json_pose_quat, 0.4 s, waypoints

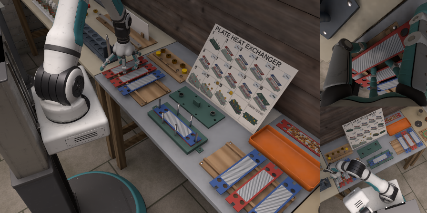R 389 388 26, 0 0 -100, 21 -98 0, 65, tips 0 -40 147, 111 -36 131, 24 33 147, -24 33 147, -113 -36 129. Base. Camera 50 -701 886, 31 63 -71, 90 -43 2
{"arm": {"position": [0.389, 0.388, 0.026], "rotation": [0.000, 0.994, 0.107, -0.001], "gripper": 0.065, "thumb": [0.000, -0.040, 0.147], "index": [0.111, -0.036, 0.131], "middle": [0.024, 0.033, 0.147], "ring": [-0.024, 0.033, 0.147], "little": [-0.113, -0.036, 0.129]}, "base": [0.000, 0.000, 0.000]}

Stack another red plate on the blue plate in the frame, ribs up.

{"arm": {"gripper": 0.046, "thumb": [0.000, -0.035, 0.146], "index": [0.109, -0.036, 0.132], "middle": [0.021, 0.029, 0.146], "ring": [-0.021, 0.028, 0.146], "little": [-0.108, -0.035, 0.133]}}
